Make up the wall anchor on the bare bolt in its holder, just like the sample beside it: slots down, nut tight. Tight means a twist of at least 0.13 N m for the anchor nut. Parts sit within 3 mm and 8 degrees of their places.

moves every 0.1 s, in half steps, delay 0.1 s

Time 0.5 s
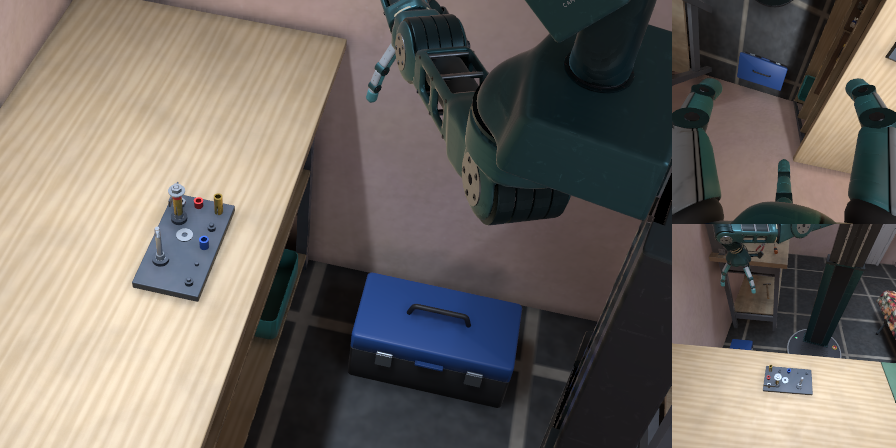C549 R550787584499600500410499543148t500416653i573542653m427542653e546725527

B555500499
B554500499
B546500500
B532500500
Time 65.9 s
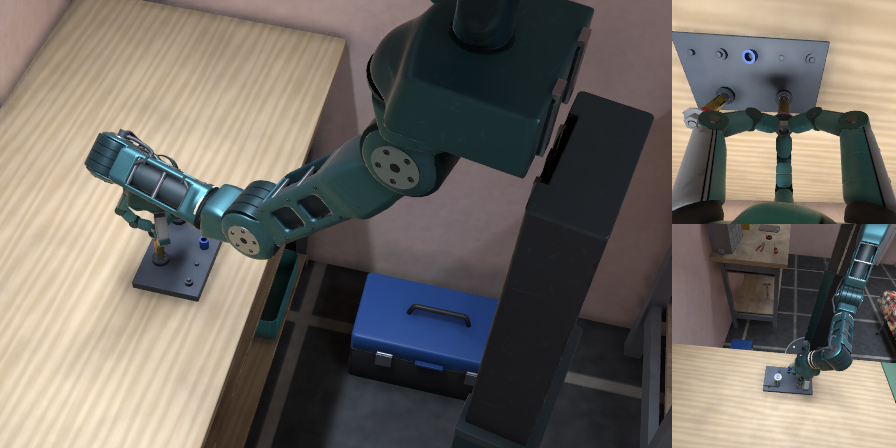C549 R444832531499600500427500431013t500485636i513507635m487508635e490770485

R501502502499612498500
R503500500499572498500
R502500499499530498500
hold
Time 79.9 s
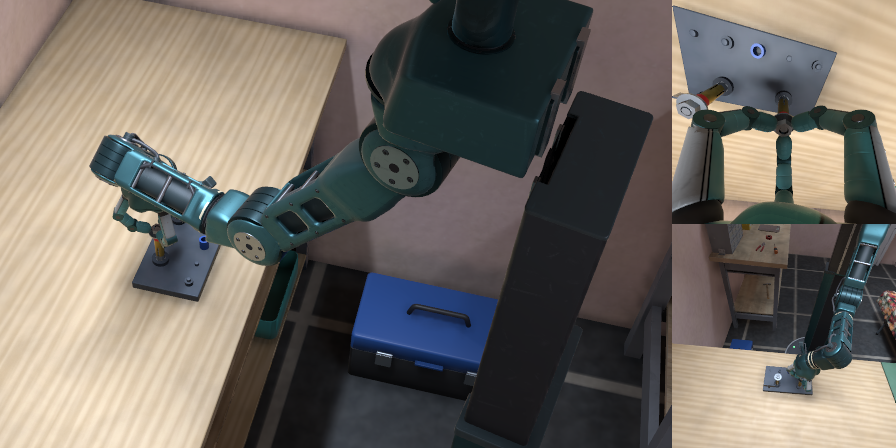C549 R444833531500600499459499409019t500482635i516509635m485509635e492772483

R500500500501382502500t500499501i500500501m500500501
R503500500501382502500
R501500502501390502500t500502501i499499501m501499501
R501500502501432502500t500502500i499499500m502499499
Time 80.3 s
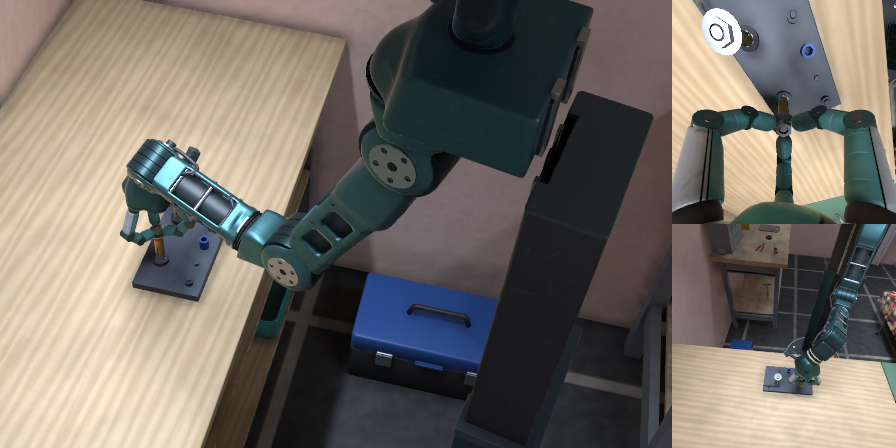C549 R444833531501600500540500408020t500481636i516509636m484509636e504780478

R498500501500484500500t500507496i491495495m509495494
R500504500498546501500t500500499i499500500m501500500
R499502498498590501500t500504498i495497497m505497497
R499502498500614500500t500508496i490494493m510494493
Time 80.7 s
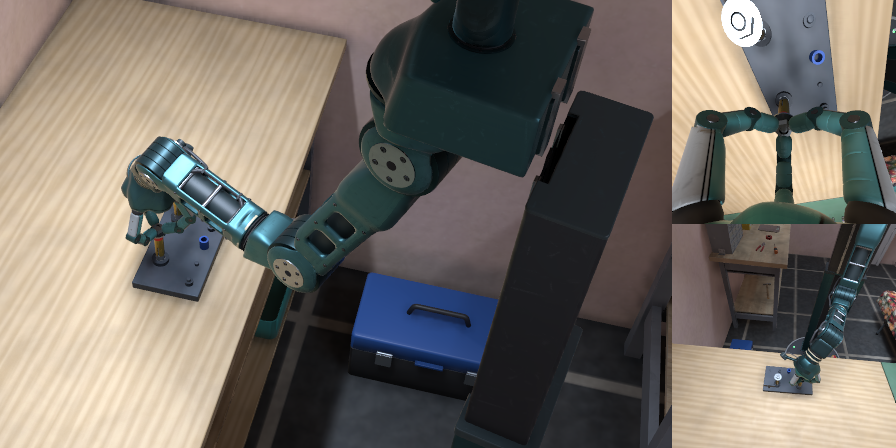C549 R444833532500600500539500408015t500484635i514508635m487508635e506780478

R500502500502618499500t500510494i488493490m513492490
R498502501502620499500t500508495i489494492m511493492
R498500501500620500500t500506496i490494493m509494493
R498500501500618500500t500505497i492495495m508495495
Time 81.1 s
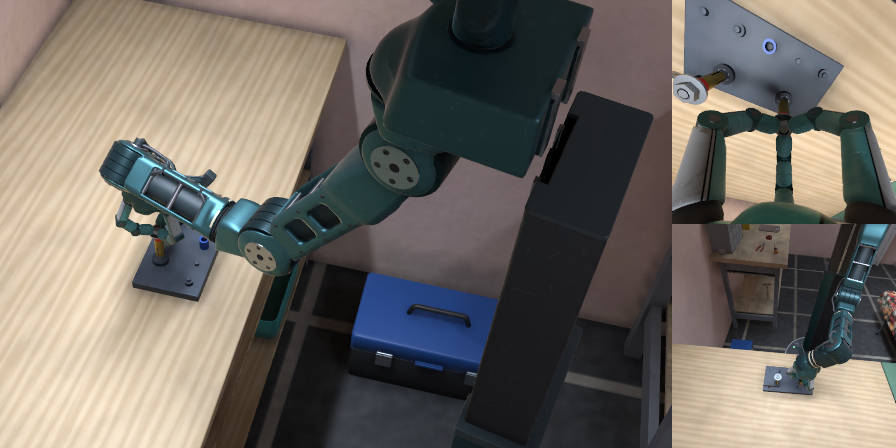C549 R444833531500600500458500409012t500486634i513507634m488507634e496775481

R500500500499618498500i493496495m507496495
R500498500499618498500t500504498i493496496
R501498502499610498500i494496496m506496496
R501498502502572499500
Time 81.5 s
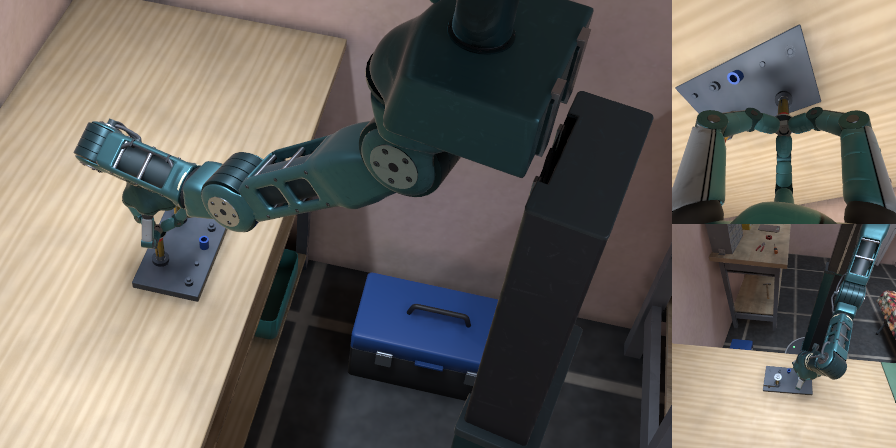C549 R444833531500600500405500469012t500485635i513507635m488507635e483762490

R503498500500530500500t500504498
Ri495497496m506497496
Rt500503498
Rt500501499i498498498m503498498
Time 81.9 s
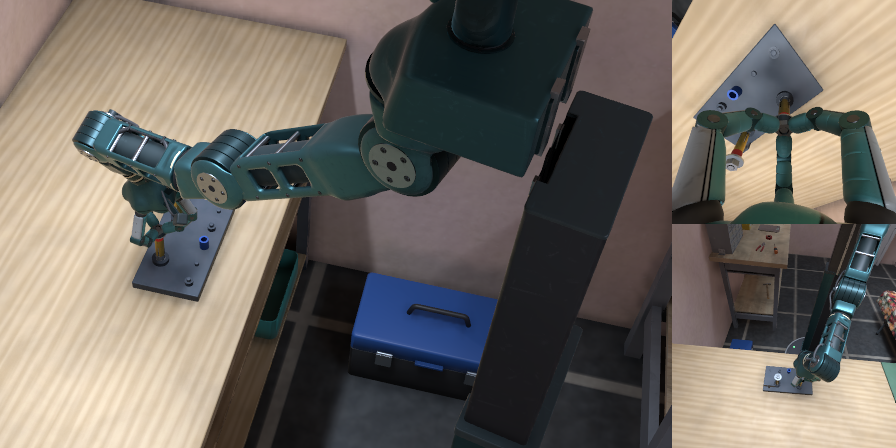C549 R444833531500600500400500491012t500485635i513507635m488507635e479756495

hold
R498500501t500501500i498499499m502499499
R498500501500496500500t500501500i499499500m501499500
R500500500500486500500t500500499i500500501m500500499
R499500498500450500500t500499500i501501500m499500500
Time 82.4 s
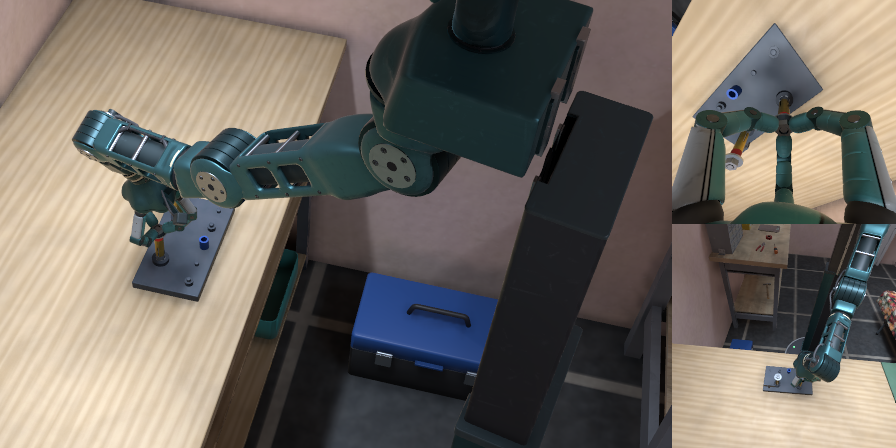C549 R444833532500600500400500490014t500484636i514508635m487507636e479755495

R499502498500410500500t500498499i502501499m499501499
R500502497500386500500t500497500i502501499m498501500
R502500499502382499500
R502498499502382499500t500499500
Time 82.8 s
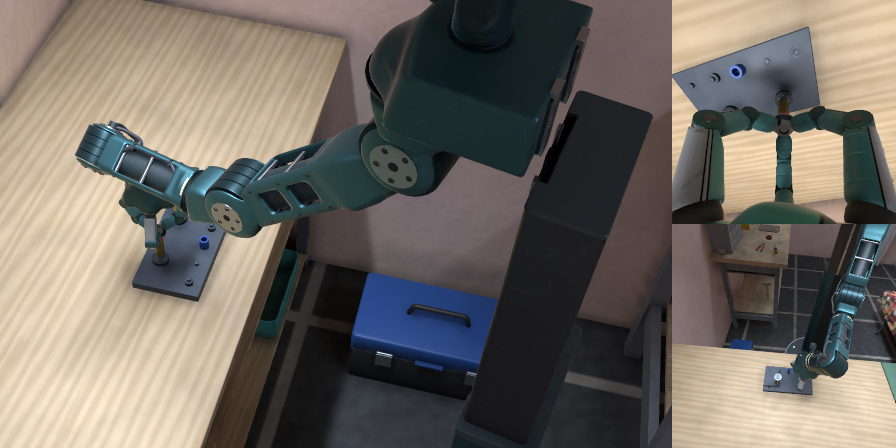C549 R444833531500600499419500441018t500482635i515509635m486508635e486766488

R503500500500382500500
R503502500500382500500m499501500
R503502500500382500500t500501501i500500501m499500501
R502500499500380500500i499499500m502499499
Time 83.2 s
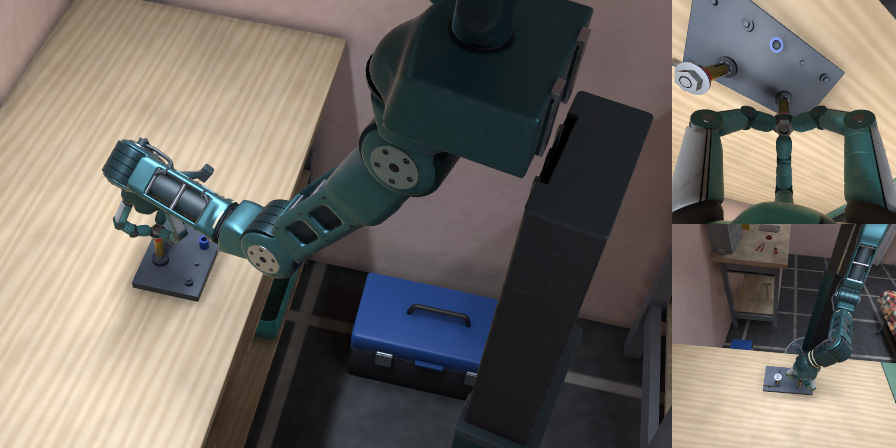C549 R444833531501600500479500402020t500481635i516509635m485509635e498776480

R501500502500390503500t500501501i500500501m501499501
R500500503500432503500t500504501i497498501m503498501
R500500500501484502500t500504498i495497498m504497498
R500502497500544500500t500511493i486492490m514492489
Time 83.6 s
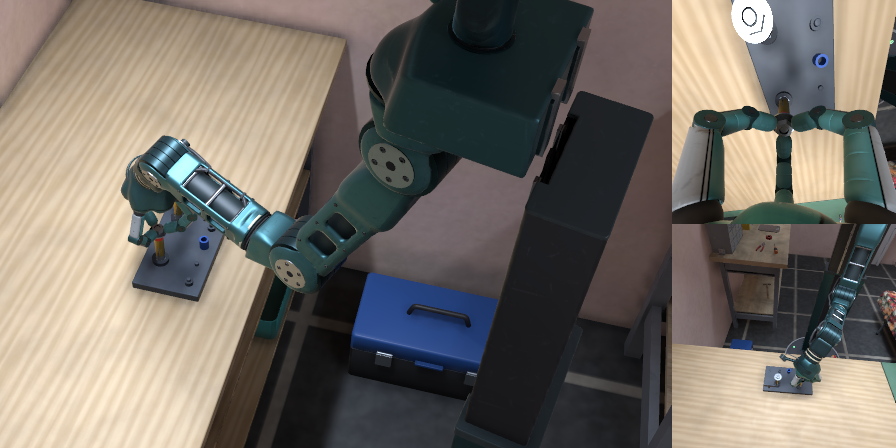C549 R444833532500600500556500417017t500483636i515509636m486508636e507781478

R500504497498590501500t500512491i484491487m516491486
R498500501500614500500t500510493i486492489m514492489
R498498501500620500500t500509495i488493491m512493491
R498498501502620499500t500508495i489494492m511494492
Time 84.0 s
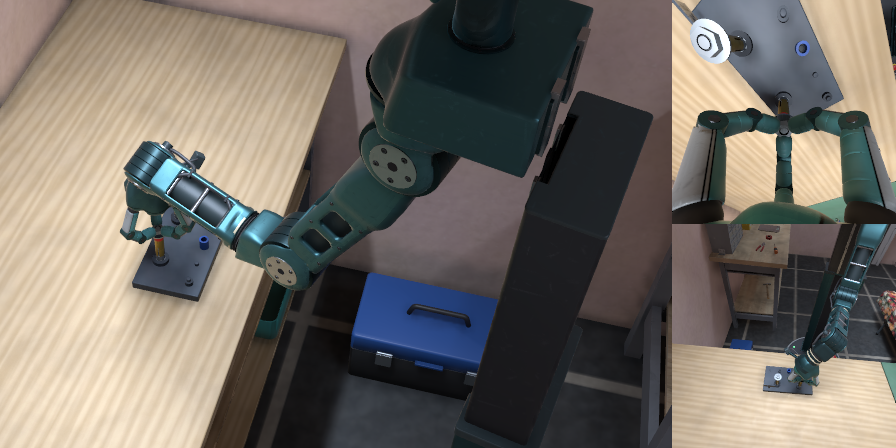C549 R444834531500600500510500400011t500486634i512507634m488507634e502779479

R498498501502620499500t500507496i490494493m510494493
R498498501500620500500t500506496i491495494m509495494
R500498500500618500500t500505497i492495495m508495495
R500498500499618498500i493496495m508496495
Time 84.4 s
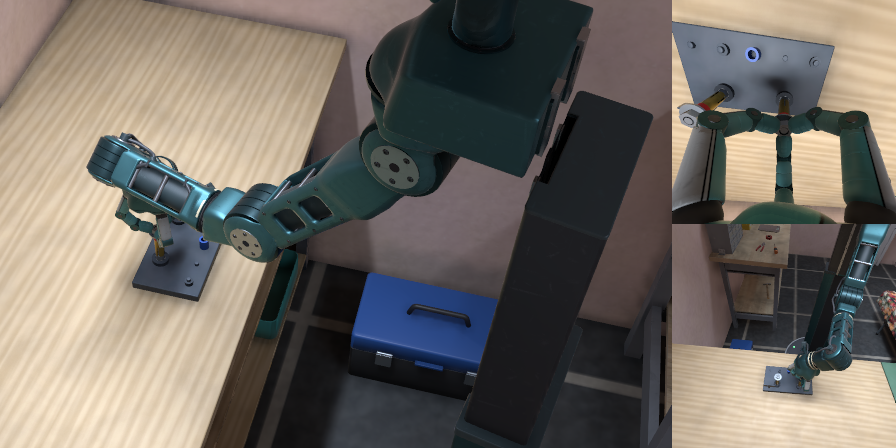C549 R444833531500600501440500420011t500486635i512507635m488507635e489769485

R500498500499610498500t500504498i495497496m506497496
R501498502499570498500t500501499i498499499m502499499
R501498502500518500500t500499500i499500500m500500499
R500500500498454501500i501500500m499500500
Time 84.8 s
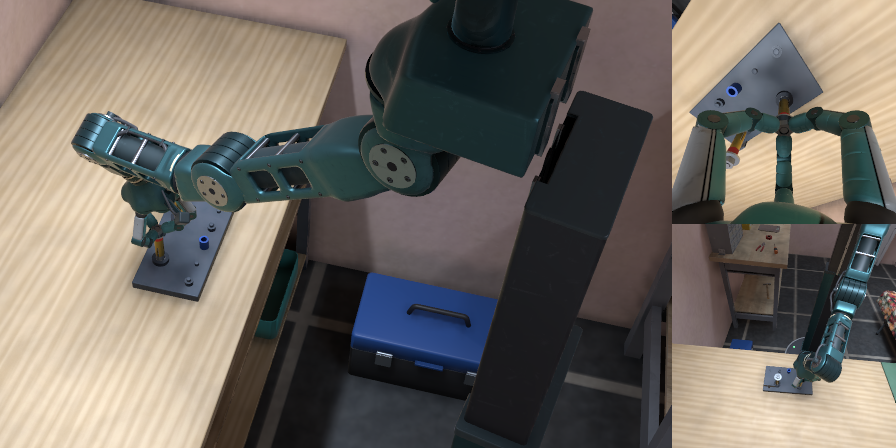C549 R444833532501600500401501488013t500485635i513508635m488507635e479755495

R500500497500408500500t500499499i501501499m499501499
R500500497500386500500t500498499i502501499m498501499
R502500499500382500500t500497500i502501500
R502500499500382500500m498501500
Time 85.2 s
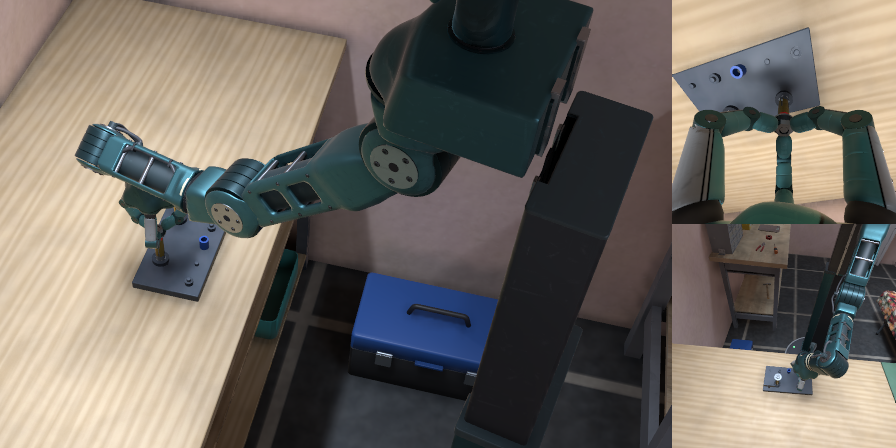C549 R444833531500600500419500441017t500483635i515509635m486508635e485766488

R503502500500382500500t500499500
R503502500500380500500
R503500500501380502500t500500501i501501501m498501501
R502500499501382502500t500502501i498499500m502499500
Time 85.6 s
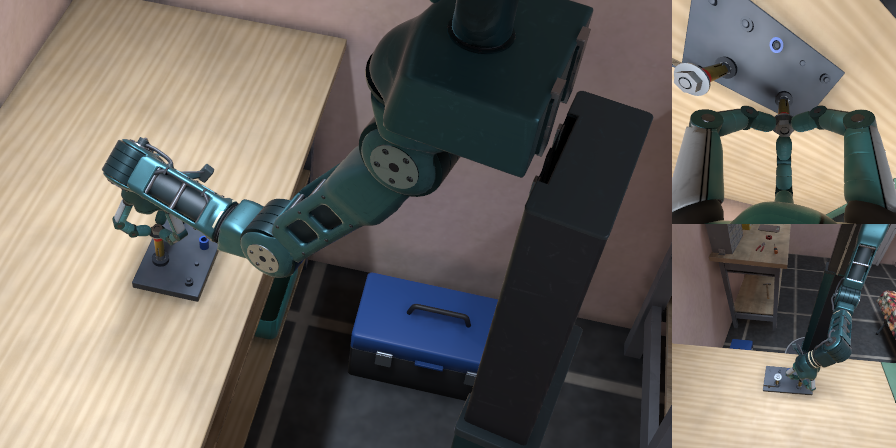C549 R444833531501600499489499401020t500481635i516509635m484509635e498776480

R500500500501390502500t500501501i499500501m500500501
R498500501501430502500t500504501i497498501m503498501
R500500503501482502500t500502499i497498499m502499499
R502502499498546501500t500509494i488493491m512493492
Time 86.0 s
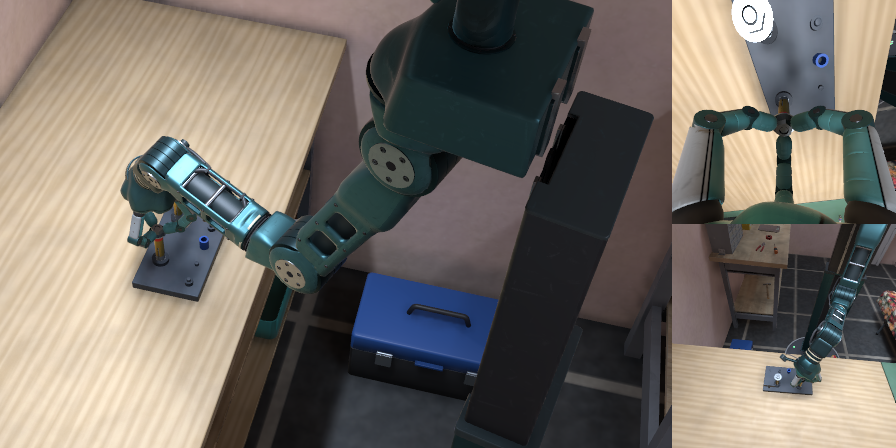C549 R444833531500600501557500418018t500483636i515509636m485509636e507781478

R500502497497592500500t500514489i482490484m518489484
R499500498500614500500t500513491i483490486m517490486
R498498501502620499500t500510494i486492489m514492489
R498498501502620499500t500509495i487493491m513493491
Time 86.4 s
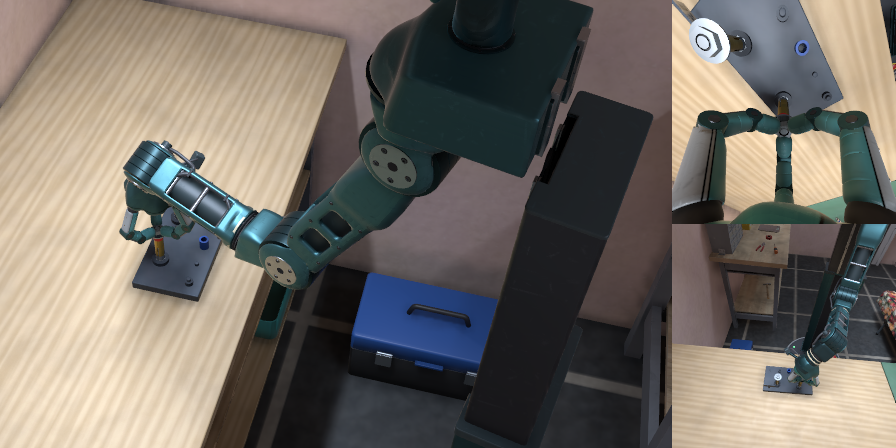C549 R444834531500600499510499400011t500486634i512507634m488507634e502778479

R498498501502620499500t500508496i489493492m511493492
R498498501500618500500t500507496i490494493m510494493
R500498500499618498500t500506496i491495493m509494493
R500498500499620498500t500506497i492495494m509495494
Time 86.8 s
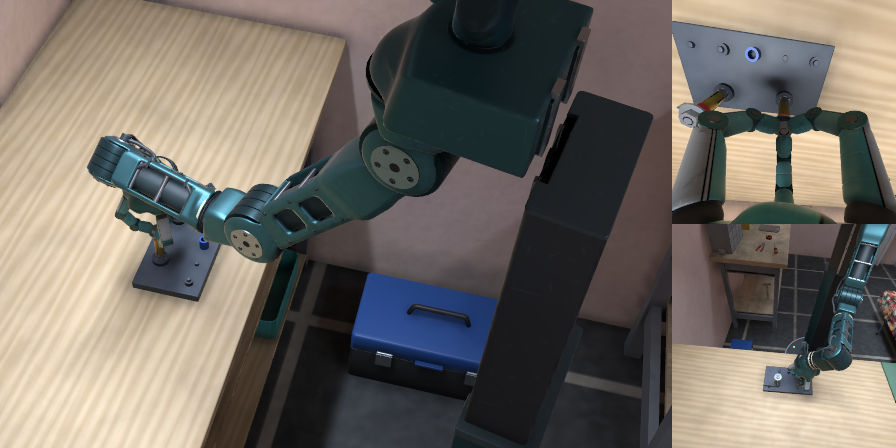C549 R444834531499600501433500426011t500486634i512507634m488507634e489769485

R500498500499612498500t500504498i494496496m506496496
R501496502499570498500t500501499i498499499m502499499
R503496500499516498500t500499500i499500500m499500500
R499498498498454501500i501500500
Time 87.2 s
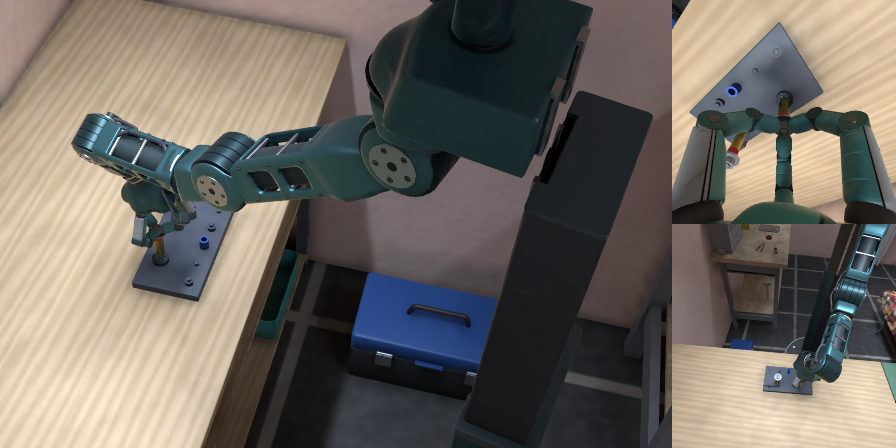C549 R444833532501600501401501488013t500485635i513507635m487508635e479755495

R499500498498410501500t500499499i501501499m499501499
R500500497500386500500t500498499i502501499m499501499
R502500499500382500500m498501499
R502502499500380500500t500498500m499501500
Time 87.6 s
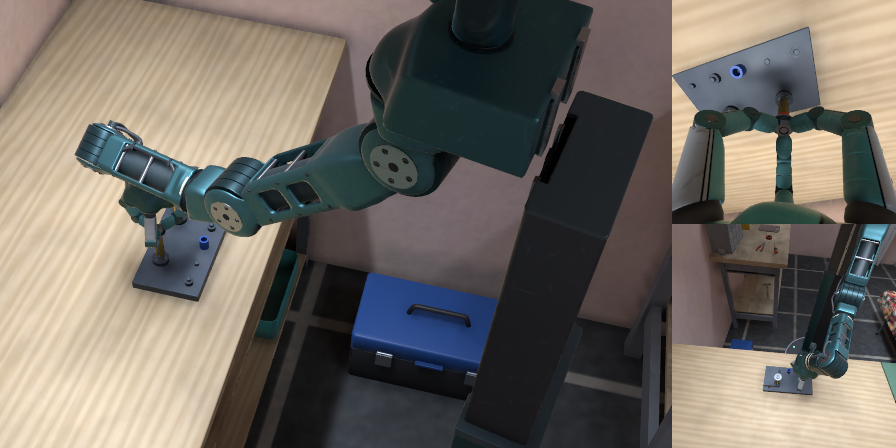C549 R444833532500600500419500442017t500483635i514508635m485508635e485765488

R503502500500380500500
R503500500500382500500
R503500500501382502500t500500502i501500502m500500502
R502500499501382502500t500501500i499500500m501500500
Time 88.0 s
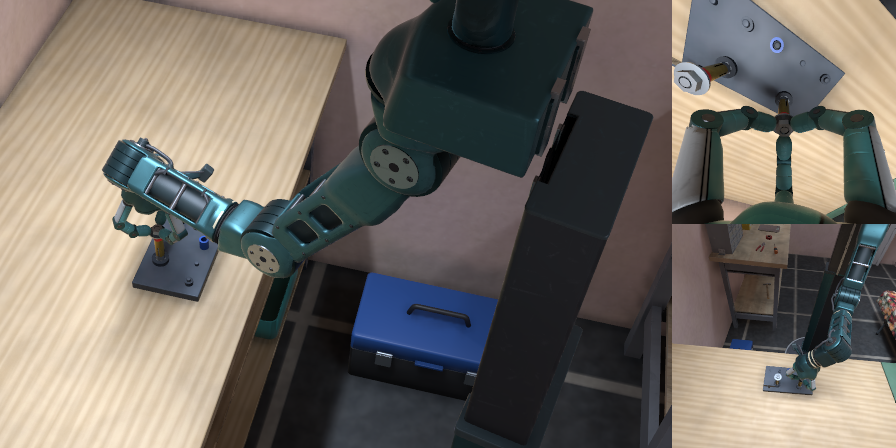C549 R444833531501600499489499401019t500481635i515509635m484509635e498776480

R502500499501390502500t500501501i500500501m500500501
R498500501501432502500m501500500
R500502503500484500500t500506497i492495495m508495495
R500502500498544501500t500501501i499499501m501499501
